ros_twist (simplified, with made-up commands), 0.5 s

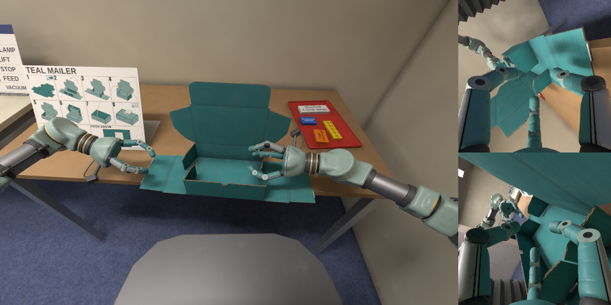R 485 -81 903, 32 93 -20, -7 -18 -98, 50, tips 0 -33 146, 29 17 147, -29 17 146. L 475 260 882, -9 -88 -47, 4 47 -88, 56, tips 0 36 147, 31 -18 147, -31 -18 147. Base. Head -1 47. Camera 98 2 1340, 68 -1 -73, -1 -100 0

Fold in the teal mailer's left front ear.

right_twist: {linear: {x: 0.001, y: 0.000, z: 0.000}, angular: {x: 0.00, y: 0.00, z: 0.00}}
right_gripper: {position: 0.079}
right_thumb: {thumb_x: 0.000, thumb_y: 0.000, thumb_z: 0.000}
right_index: {index_x: 0.000, index_y: 0.000, index_z: 0.000}
right_middle: {middle_x: 0.000, middle_y: 0.000, middle_z: 0.000}
left_twist: {linear: {x: 0.090, y: -0.156, z: -0.003}, angular: {x: 0.00, y: 0.00, z: 0.00}}
left_gripper: {position: 0.056}
left_thumb: {thumb_x: 0.000, thumb_y: 0.000, thumb_z: 0.000}
left_index: {index_x: 0.000, index_y: 0.000, index_z: 0.000}
left_middle: {middle_x: 0.000, middle_y: 0.000, middle_z: 0.000}
cmd_vel: {linear: {x: 0.000, y: 0.000}, angular: {z: 0.000}}
head: {pan: 0.00, tilt: 0.00}
